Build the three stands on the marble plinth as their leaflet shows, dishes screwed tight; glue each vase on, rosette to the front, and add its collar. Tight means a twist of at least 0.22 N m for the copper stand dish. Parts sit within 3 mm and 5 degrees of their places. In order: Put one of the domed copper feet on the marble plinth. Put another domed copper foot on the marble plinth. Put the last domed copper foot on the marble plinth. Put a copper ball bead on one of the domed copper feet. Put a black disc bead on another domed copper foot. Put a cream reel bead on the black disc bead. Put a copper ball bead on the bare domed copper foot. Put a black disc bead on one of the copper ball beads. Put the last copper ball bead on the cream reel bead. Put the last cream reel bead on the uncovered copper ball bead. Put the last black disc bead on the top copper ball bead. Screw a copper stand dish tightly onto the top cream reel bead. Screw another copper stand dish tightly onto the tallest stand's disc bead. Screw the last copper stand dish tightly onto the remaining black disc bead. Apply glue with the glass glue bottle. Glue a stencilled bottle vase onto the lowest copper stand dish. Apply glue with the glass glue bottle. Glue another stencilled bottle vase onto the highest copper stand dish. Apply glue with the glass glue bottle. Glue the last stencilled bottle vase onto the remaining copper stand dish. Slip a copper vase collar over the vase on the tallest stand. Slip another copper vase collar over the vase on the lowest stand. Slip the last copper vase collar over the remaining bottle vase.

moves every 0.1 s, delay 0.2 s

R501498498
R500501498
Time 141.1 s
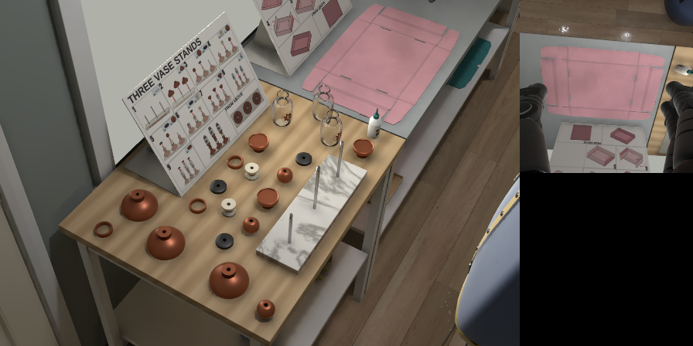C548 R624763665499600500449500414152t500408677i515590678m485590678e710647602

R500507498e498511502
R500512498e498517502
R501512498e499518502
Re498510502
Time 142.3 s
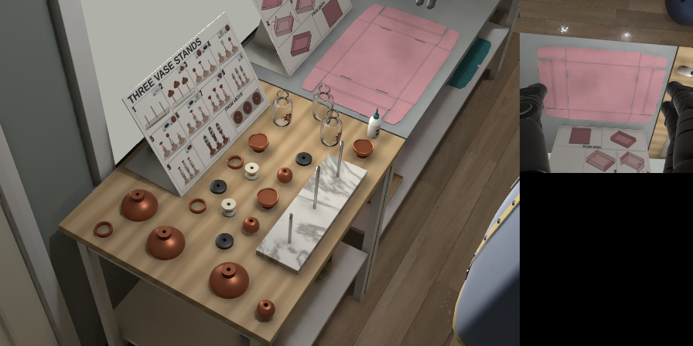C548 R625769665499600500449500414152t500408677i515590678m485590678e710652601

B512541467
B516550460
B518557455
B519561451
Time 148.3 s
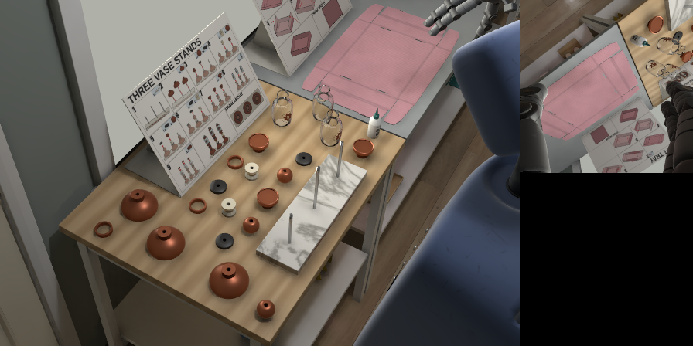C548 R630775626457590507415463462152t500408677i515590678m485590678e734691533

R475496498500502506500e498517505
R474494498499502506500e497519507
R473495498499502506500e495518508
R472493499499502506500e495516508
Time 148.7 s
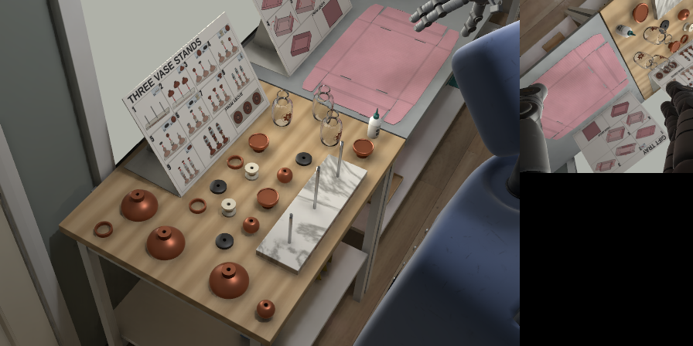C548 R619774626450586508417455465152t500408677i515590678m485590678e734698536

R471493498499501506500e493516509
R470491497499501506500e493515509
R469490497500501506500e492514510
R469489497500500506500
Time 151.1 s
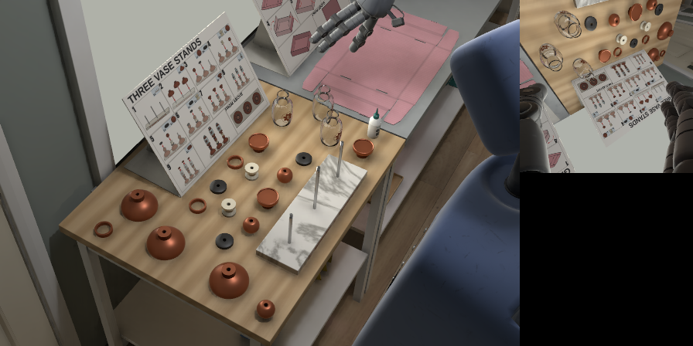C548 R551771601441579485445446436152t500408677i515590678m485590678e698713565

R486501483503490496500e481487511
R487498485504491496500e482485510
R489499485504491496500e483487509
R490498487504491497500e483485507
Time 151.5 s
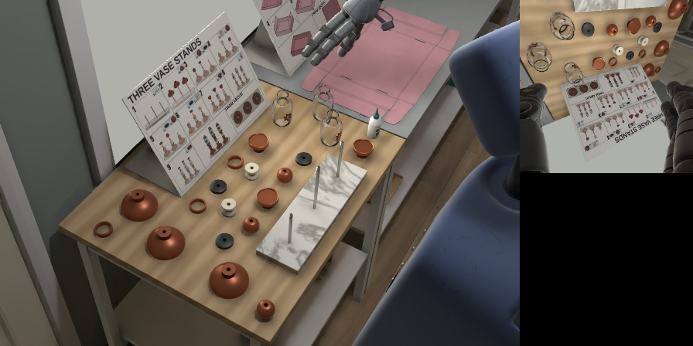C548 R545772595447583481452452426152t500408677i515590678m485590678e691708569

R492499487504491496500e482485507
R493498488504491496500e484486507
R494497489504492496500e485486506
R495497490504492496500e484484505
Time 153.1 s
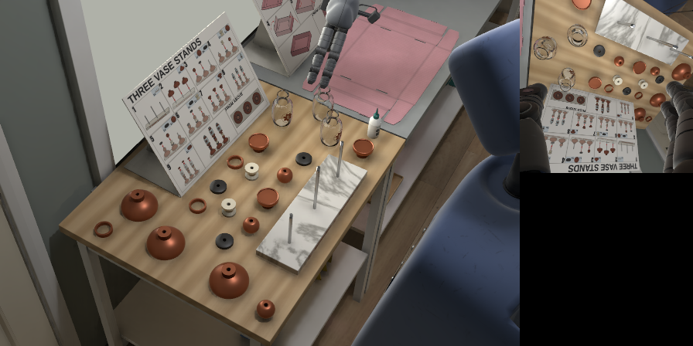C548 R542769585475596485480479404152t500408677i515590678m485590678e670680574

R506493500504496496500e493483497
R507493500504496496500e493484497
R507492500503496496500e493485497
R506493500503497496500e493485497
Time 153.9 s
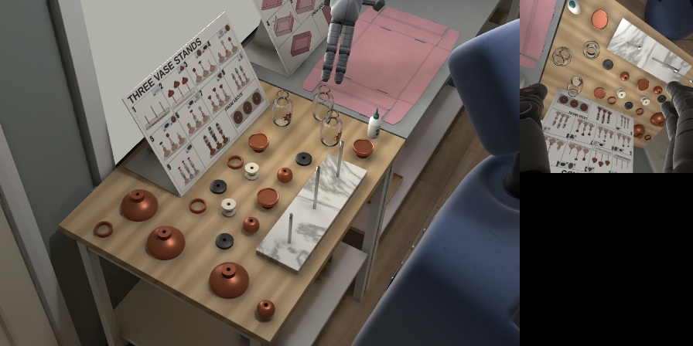C548 R548764587488599491490490401152t500408677i515590678m485590678e664663571

R507493501503498497500e496488496
R507493501503498497500e495490497
R506493501502498497500e495490497
R506494501502498497500e496491497
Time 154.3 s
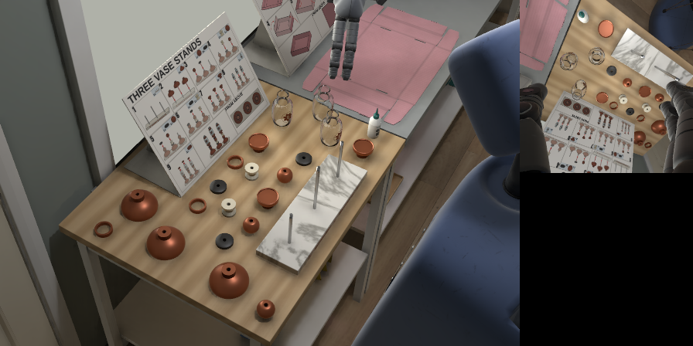C548 R551762588493600495493494400152t500408677i515590678m485590678e662658569

R505494501502499497500e497493498
R505494500502499498500e499492497
R505494500502499498500e498492497
R505494500502499498500e498494498
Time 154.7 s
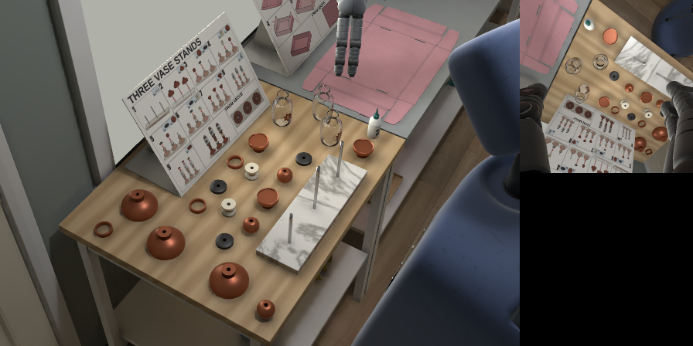C548 R554760589496600497495497400152t500408677i515590678m485590678e661654567

R504495500501499498500e497496499
R503495500501499498500e498496499
R503496500e498497499
R502497499501499499500e500498499
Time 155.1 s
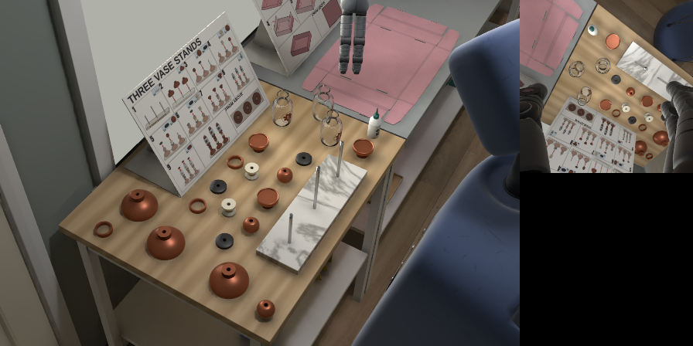C548 R556758590499600499497499400152t500408677i515590678m485590678e661651566

R502497499e499500500
R502497499
hold
hold
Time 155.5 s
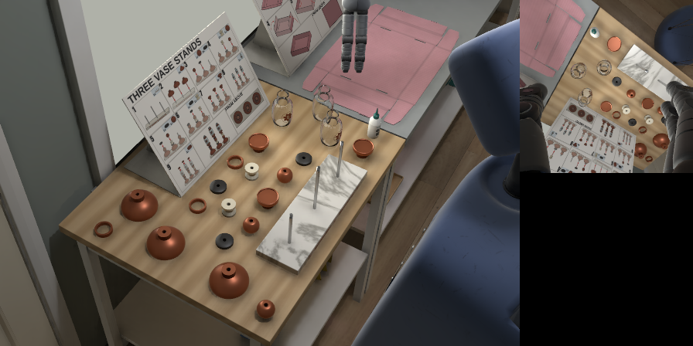C548 R557758590500600500498500400152t500408677i515590678m485590678e661649566

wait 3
R500497497
R500496496
hold
hold
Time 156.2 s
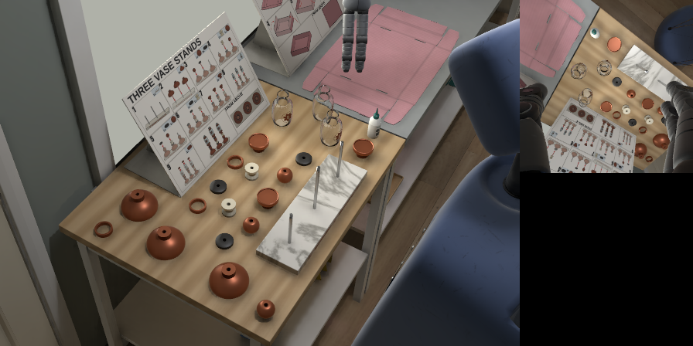C548 R557758590500600500498500400152t500408677i515590678m485590678e661649566

hold
R488504492t500508500i500492500m500492500
R475509485t500512500i500488500m500488500
R460515477t500511500i500489500m500489500e461498507
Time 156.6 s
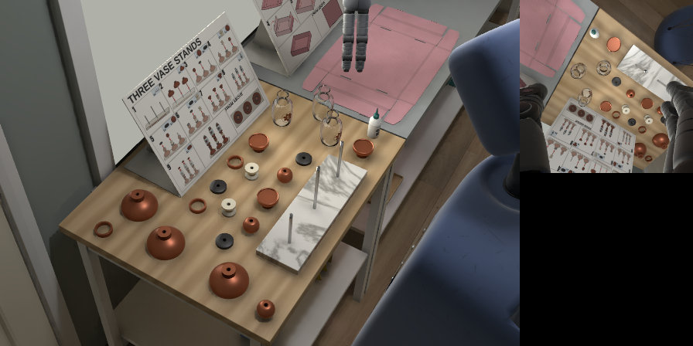C548 R555758589499600500498500400152t500410677i515588679m485588679e659649566

R451518473t500509499i500490499m500490499e453499507
R447520469t500507500i500489500m500489500e447501507
R447521468t500506500i500489500m500489500
R446521468t500506500i500488500m500488500
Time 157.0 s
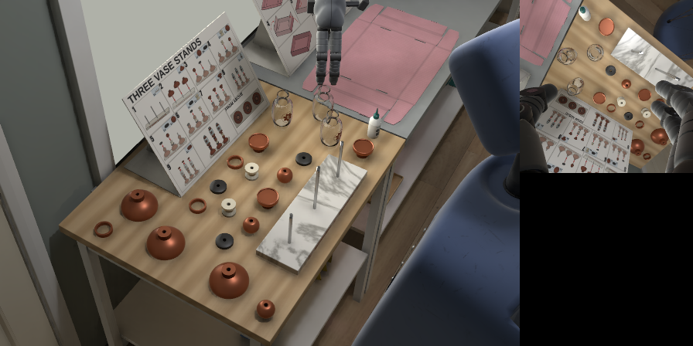C548 R537766579501600500497500400125t500425677i515572678m485572678e640648569

R446522468500500501500t500507500i500489500m500489500
R445522468t500508500i500489500m500489500e441511501
R445522468t500508500i500488500m500488500e439510497
R445521468t500509500i500488500m500488500e441513496
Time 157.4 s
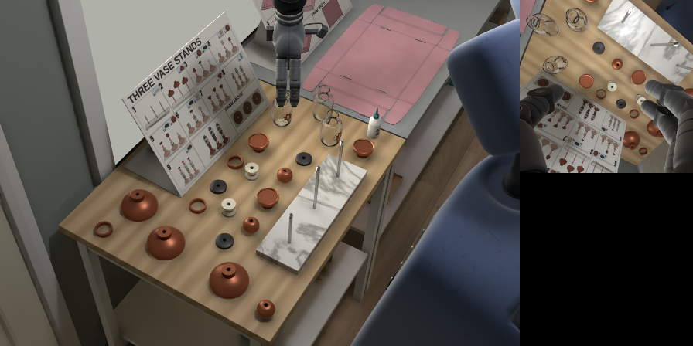C548 R514776566501600500497500400102t500433677i515558678m485558678e615651570

R445521468t500509500i500488500m500488500e442518495
R445521468t500509500i500488500m500488500e442518492
R445522469t500509500i500488500m500488500e442519489
R445522469t500509500i500488500m500488500e442520486
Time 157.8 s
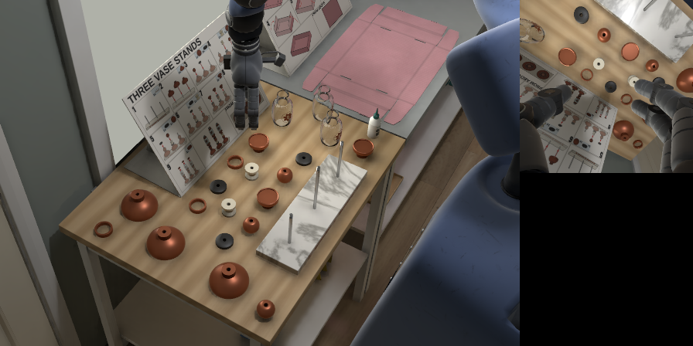C548 R490785554501600500498500400077t500444677i515543678m485543678e589656567

R445522468t500511500i500495500m500495500e442522483
R445521468501500501500t500512500i500494500m500494500e444522481
R445521468t500512500e444524478
R445521469t500512500i500496500m500496500e445525475
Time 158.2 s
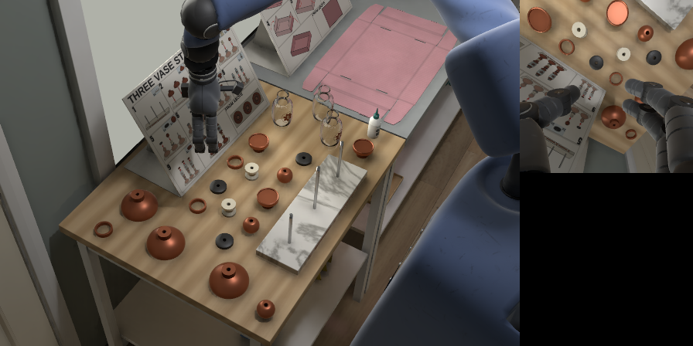C548 R467795541501600500498500400054t500457677i515533678m485533678e565663559

R445522469t500506499i500494499m500494499e446526472
R445522469t500503500i500499500m500499500e447526469
R445522470t500502500e448528466
R449527480e453532467
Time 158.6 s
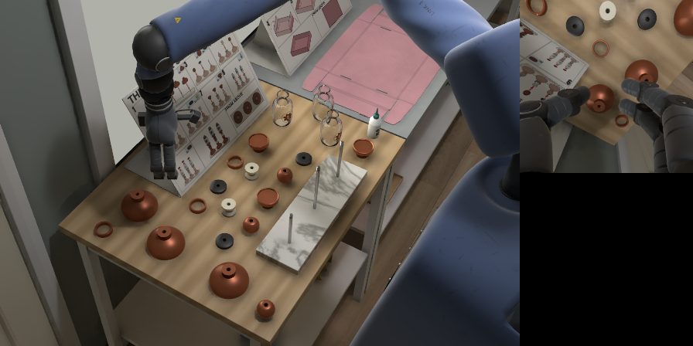C548 R444804529501600500497500400038t500467677i515528678m485528678e542673547

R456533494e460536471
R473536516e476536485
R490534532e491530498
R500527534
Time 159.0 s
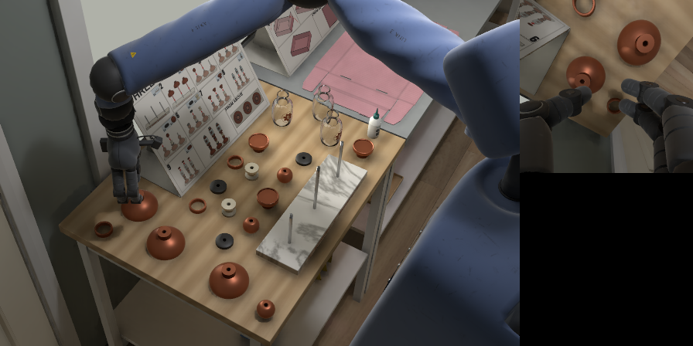C548 R427816524502600500498500400037t500469677i515529678m485529678e528682537

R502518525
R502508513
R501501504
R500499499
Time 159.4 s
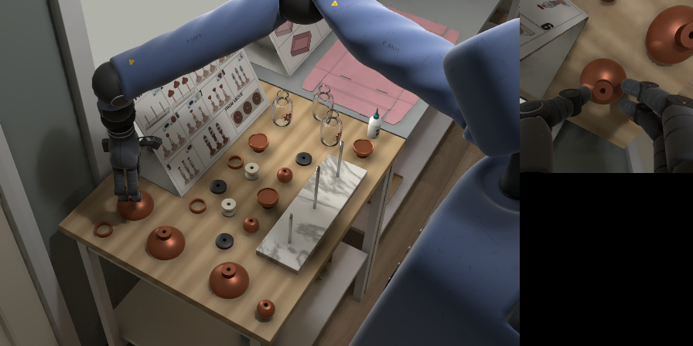C548 R427827537501600500498500400037t500469677i515529678m485529678e526692538

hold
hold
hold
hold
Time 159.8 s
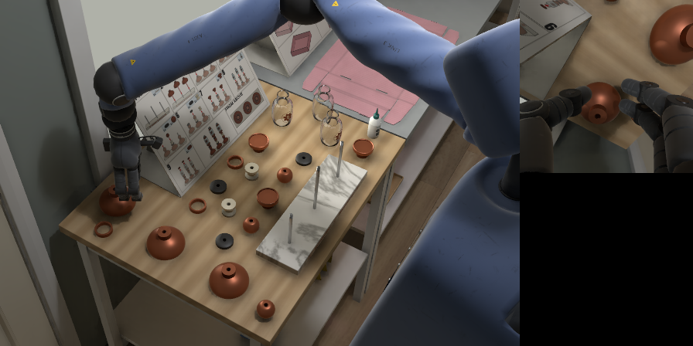C548 R426827537500600500498500400037t500469677i515529678m485529678e526692538

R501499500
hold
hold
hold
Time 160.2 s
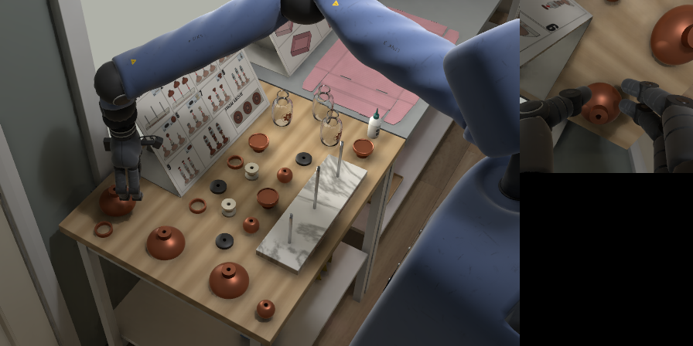C548 R427827537500600500498500400037t500469677i515529678m485529678e526692538

R491498500
R482498502
R475498503
R473498504500500500500e477520475
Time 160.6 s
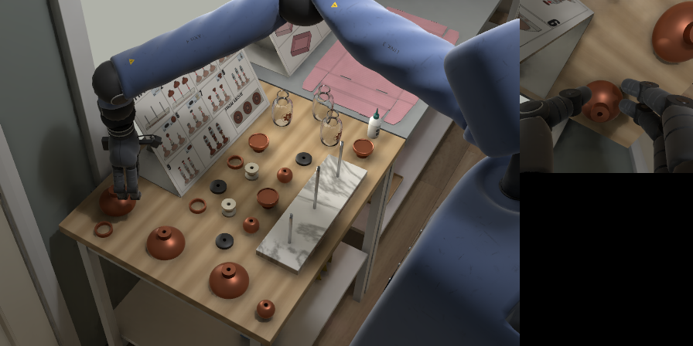C548 R423827538500600500498500400037t500469677i515529678m485529678e524694535

R477497504e481521479
R484498503e486519485
R493498501e491515489
Re495508494
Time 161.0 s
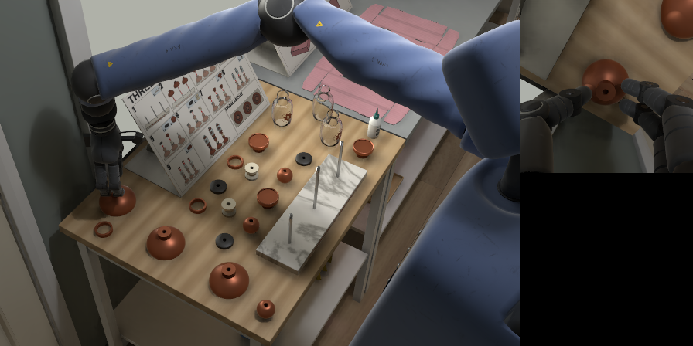C548 R414826540501600500498500400037t500469677i515529678m485529678e517700528

R500499498
hold
R500501498
R501508499
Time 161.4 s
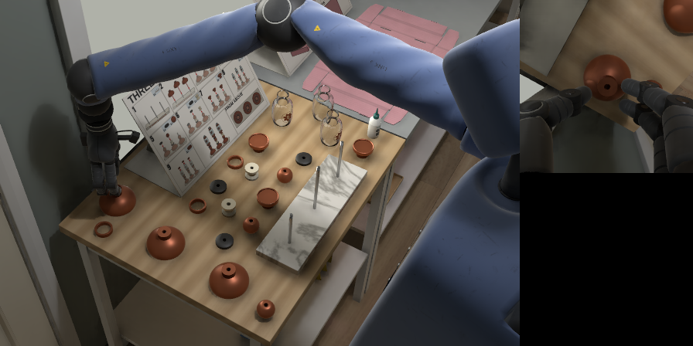C548 R413826540500600500498500400037t500469677i515529678m485529678e516701527

R501516499
R501517499
R500512499
R500505499
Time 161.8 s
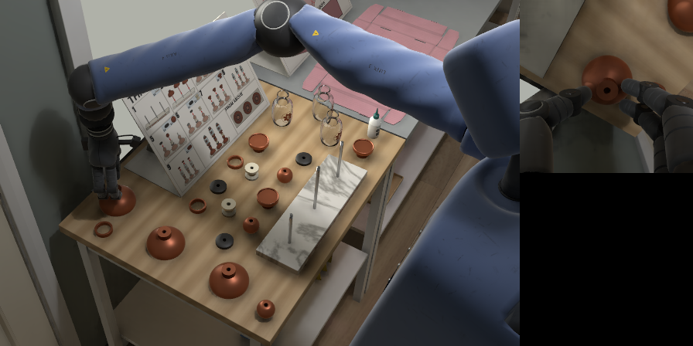C548 R413832540500600500498500400037t500469677i515529678m485529678e516705527

hold
hold
hold
hold
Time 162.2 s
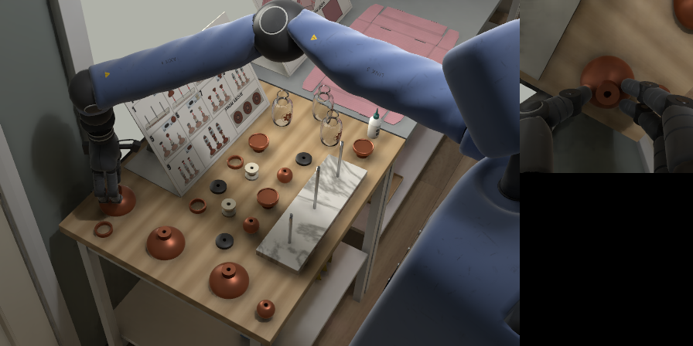C548 R413833540500600500498500400037t500469677i515529678m485529678e515706526

R501499498
hold
R500498498
R500498498
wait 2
Rt500506500i500495500m500495500
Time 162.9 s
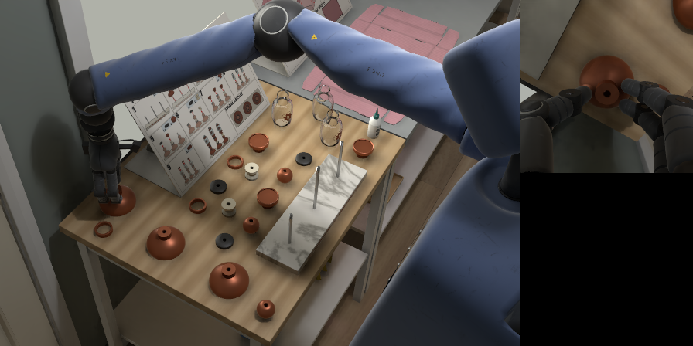C548 R413833540500600500498500400037t500469677i515529678m485529678e515706526

hold
Rt500506500i500494500m500494500
Rt500502500i500494500m500494500
Rt500500499i500494500m500494500
Ri500499500m500494500
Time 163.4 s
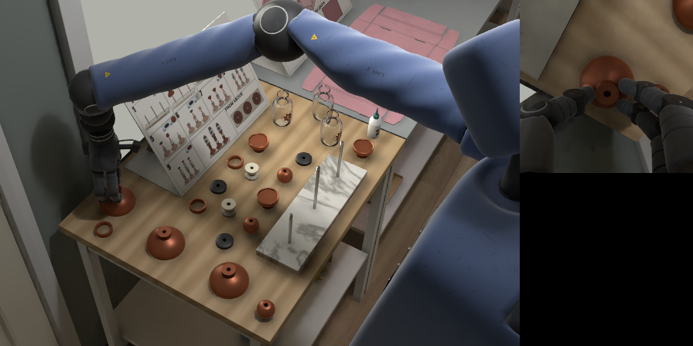C548 R413833540500600500498500400027t500474677i515524678m485524678e515706526

Rm500494500
Rt500501500i500498499m500499500
Rt500505499i500494498m500497498
Rt500508498i500492498m500496498
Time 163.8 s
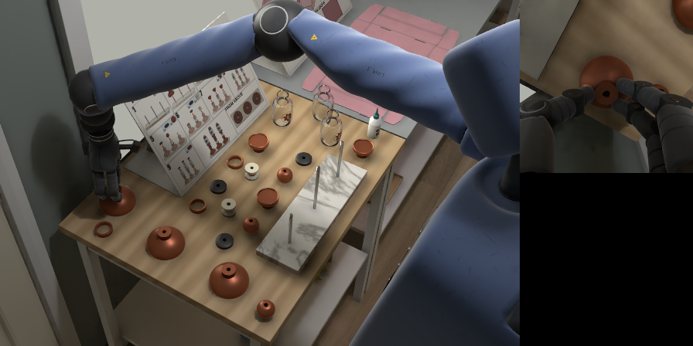C548 R413833540500600500498500400024t500473677i515521678m485518678e515706526

R502493498t500508498m500495498
R504484497t500508497i500492498m500495498
R514477493t500509497i500492497m500494498
R531475485i500491497
R546477479t500510497i500490497m500493498e534472536
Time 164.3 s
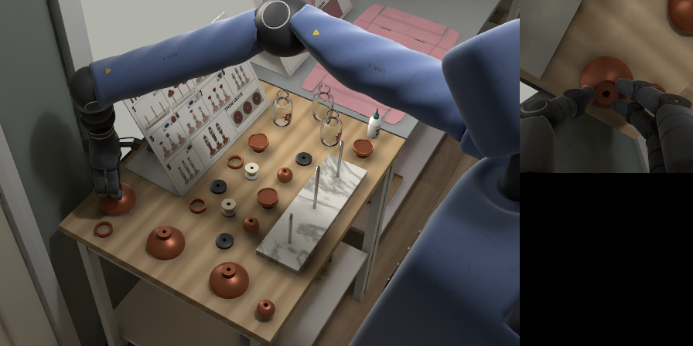C548 R414830539500600500498500400022t500475676i515521679m485517678e516704528

R553477475t500511496m500492497e538471536
R555477475
R556477476m500493497
R556476479i500490496
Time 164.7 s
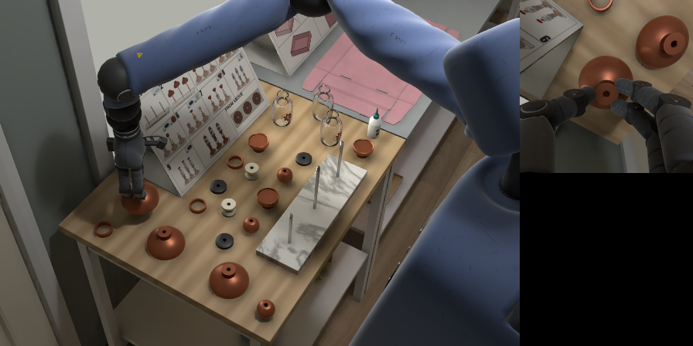C548 R435819529499600501497501400021t500475676i515521678m485517678e535688545

R558476482e539482526
R559476487e541480524
R560476491e543481523
R560476495e546482523
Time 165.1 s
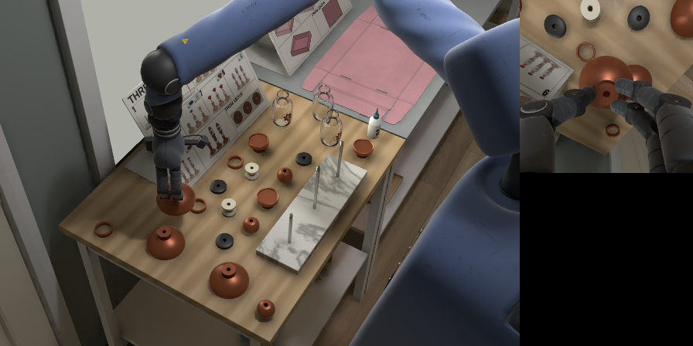C548 R459810522499600501498501400021t500475676i515521678m485517678e553679557

R559476499e547483521
R559477503e550484520
R559477506e554485519
R560477510e556486517
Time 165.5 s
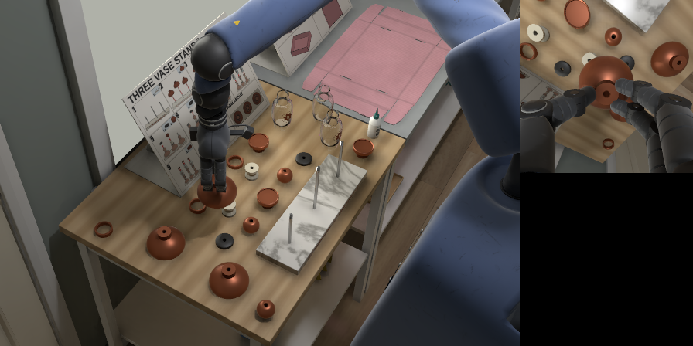C548 R484801522499600501497501400021t500475676i515521678m485517677e573671566

R559477513e559486515
R556478515e559488513
R552480515e556491510
R543482512e548493507
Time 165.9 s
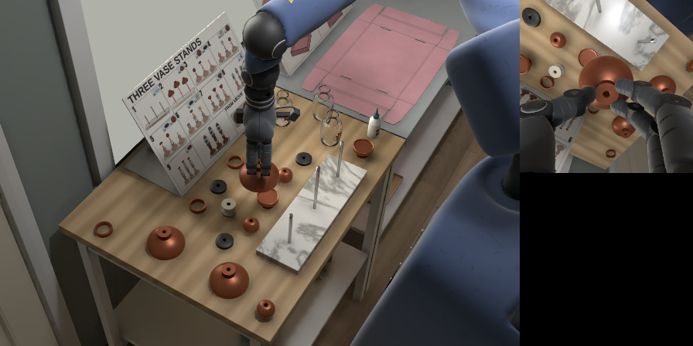C548 R506793526499600500497500400021t500475676i515521678m485517677e592665571

R531487508e535496504
R518492505e521498502
R507496502
hold
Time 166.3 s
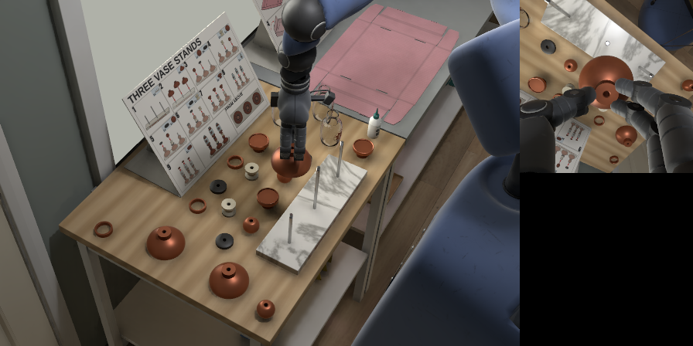C548 R522786531499600500498500400021t500475676i515521678m485517677e613662574

hold
hold
R506499498
R516500498
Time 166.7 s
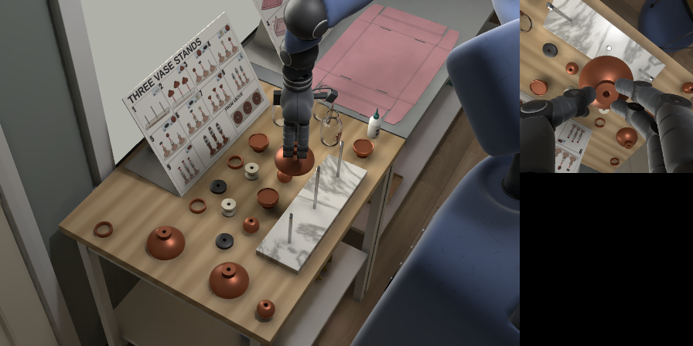C548 R523786532500600500497500400021t500475676i515521678m485517677e614661574

R524501498
R526501497499500499500
R523501497
R518501498
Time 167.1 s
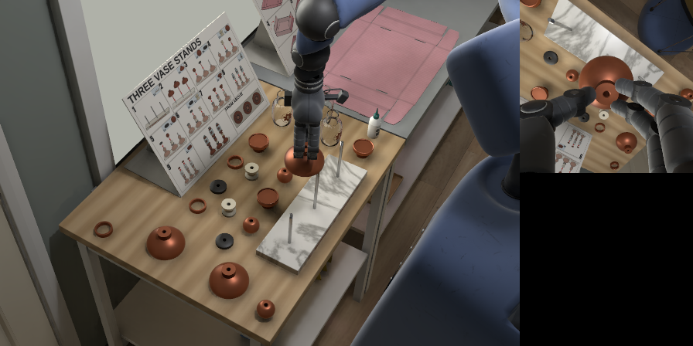C548 R530787531500600500497500400021t500475676i515521678m485517677e619662575

R512503498
R505504498
R501505498
R500506498
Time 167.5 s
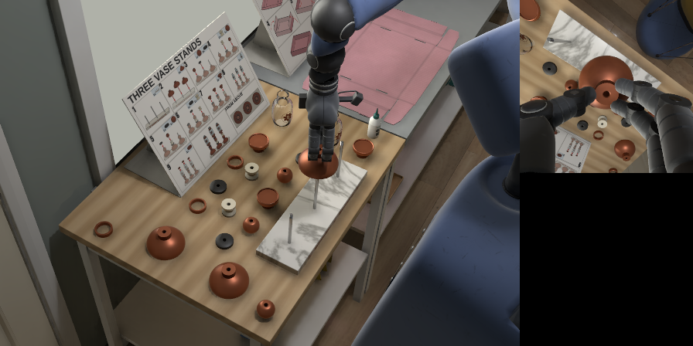C548 R537789531501600499498499400021t500475676i515521678m485517677e626664576

R500511498
R500520498
R500527499
R500531499
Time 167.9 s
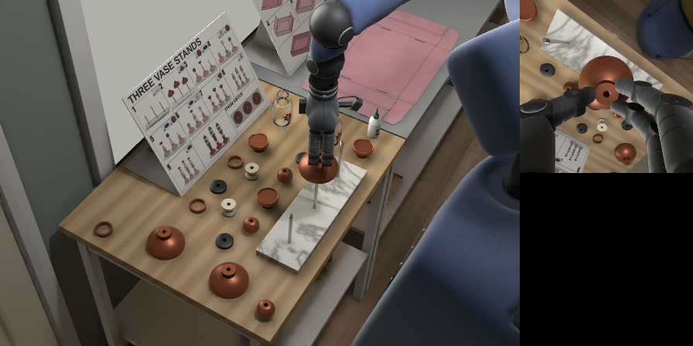C548 R537795531501600499497499400021t500475676i515521678m485517677e624668577

R500533498
R500534498
R500533498
R500533498
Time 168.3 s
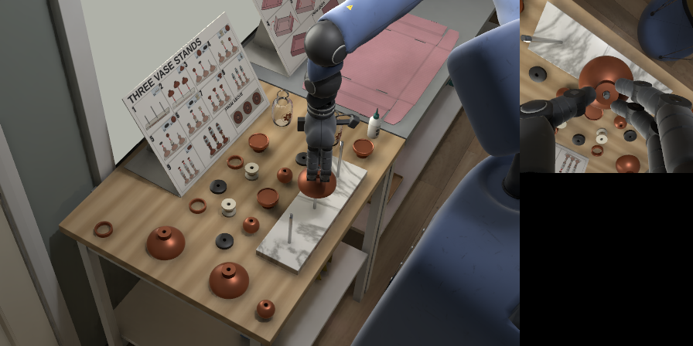C548 R537809531502600499497499400021t500475676i515521678m485517677e620679580

R501532498
R501530498
R500524498
R500515498
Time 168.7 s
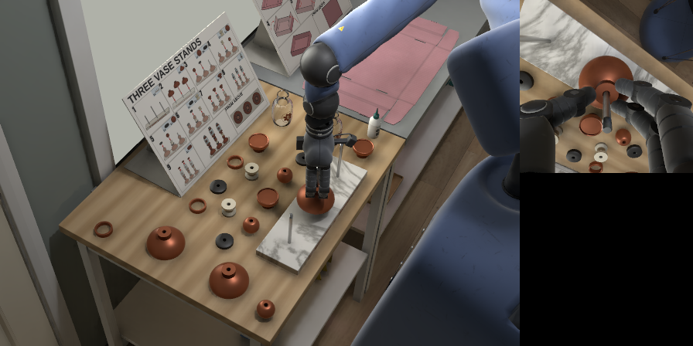C548 R537823531502600499497499400021t500475676i515521678m485517677e617689581

R500507498
R500501498500500500500
hold
hold
